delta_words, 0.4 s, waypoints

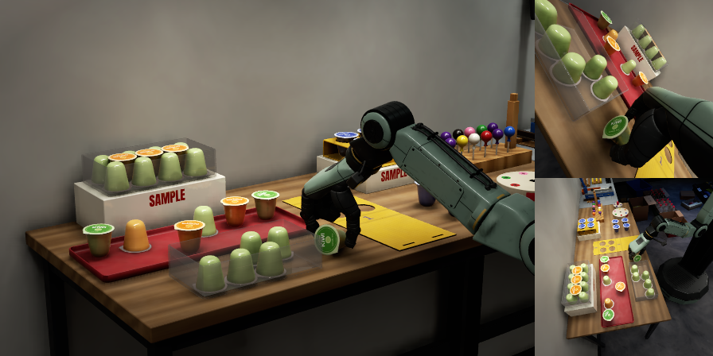R 118 559 1539, 13 97 18, -80 0 60, 31, tips 20 21 149, 20 91 149, 8 53 88, -14 49 79. Camera 588, 0 28 96, 100 1 0

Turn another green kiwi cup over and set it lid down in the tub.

R right 8 down 2 away 8 tipnear 19 cw 1 tipleft 15t500500500i500500500m500500500r500500501
